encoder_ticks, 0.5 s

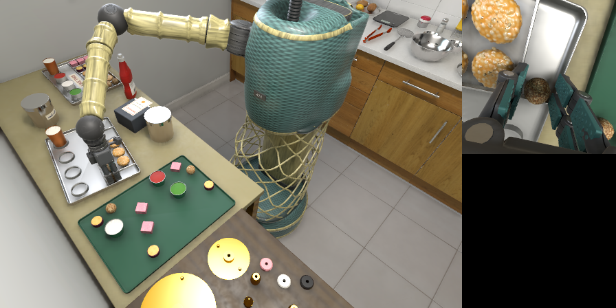R joints 104 48 59 99 100 65 -121, 774 -260 39, 2 9 -100, 22 97 9, 41. Torso joints 609. Base. Camera 978 536 938, -50 -44 -74, -68 73 2
3234,2589,2722,3170,3182,2782,668,41,609,0,0,2048

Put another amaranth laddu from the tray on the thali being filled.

3256,2567,2737,3154,3210,2810,669,41,609,0,0,2048
